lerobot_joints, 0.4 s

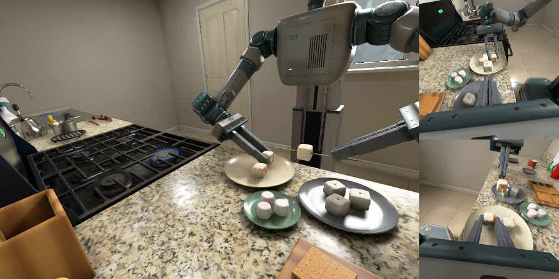R joints 42 18 -39 91 -96 77 -51, 602 51 38, -8 81 -57, 100 10 0, 32. L joints 45 54 -42 94 -67 70 -62, 614 235 97, 8 -82 -57, -100 -10 0, 2. Torso joints 775. Camera 1071 296 308, -66 -66 -36, -67 73 -11
{"right_j1.pos": 41.6, "right_j2.pos": 18.4, "right_j3.pos": -39.2, "right_j4.pos": 91.3, "right_j5.pos": -96.3, "right_j6.pos": 77.1, "right_j7.pos": -50.6, "right_grip.pos": 25, "left_j1.pos": 45.2, "left_j2.pos": 53.7, "left_j3.pos": -42.2, "left_j4.pos": 94.0, "left_j5.pos": -67.2, "left_j6.pos": 70.1, "left_j7.pos": -61.5, "left_grip.pos": 1, "t1.pos": 775.2}

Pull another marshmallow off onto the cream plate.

{"right_j1.pos": 40.8, "right_j2.pos": 18.4, "right_j3.pos": -39.6, "right_j4.pos": 90.6, "right_j5.pos": -96.5, "right_j6.pos": 76.5, "right_j7.pos": -51.7, "right_grip.pos": 24, "left_j1.pos": 45.2, "left_j2.pos": 53.7, "left_j3.pos": -42.2, "left_j4.pos": 94.0, "left_j5.pos": -67.2, "left_j6.pos": 70.1, "left_j7.pos": -61.6, "left_grip.pos": 0, "t1.pos": 775.3}
